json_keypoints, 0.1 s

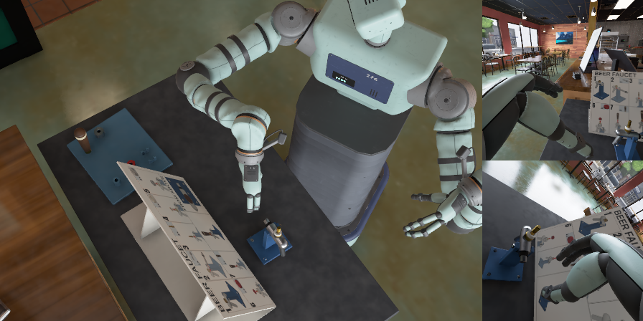R 547 -78 200, 2 0 -100, 87 49 2, 43, tips 13 11 105, 20 67 105, 5 67 105. L 457 267 331, 29 -73 -62, -95 -16 -26, 81, tips 13 10 103, 18 -89 104, 3 -89 105. Base. Camera 1080 176 1522, -41 -22 -89, -50 86 2
{"right": {"points": [544.6, -76.9, 320.2, 519.8, -93.0, 199.7, 574.9, -62.0, 200.8], "thumb": [13.1, 11.3, 104.7], "index": [19.7, 67.0, 105.4], "middle": [5.4, 67.2, 105.4]}, "left": {"points": [422.0, 354.5, 406.2, 408.8, 259.5, 318.2, 504.7, 275.2, 344.6], "thumb": [12.7, 10.3, 103.3], "index": [17.8, -89.0, 104.3], "middle": [3.4, -89.5, 105.3]}, "base": [0.0, 0.0, 0.000]}

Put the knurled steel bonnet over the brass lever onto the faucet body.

{"right": {"points": [534.1, -128.1, 314.3, 506.7, -141.1, 194.1, 564.4, -117.6, 194.6], "thumb": [13.1, 12.4, 104.7], "index": [19.7, 65.0, 105.4], "middle": [5.4, 67.1, 104.9]}, "left": {"points": [422.0, 354.5, 406.3, 408.9, 259.6, 318.2, 504.7, 275.3, 344.5]}}
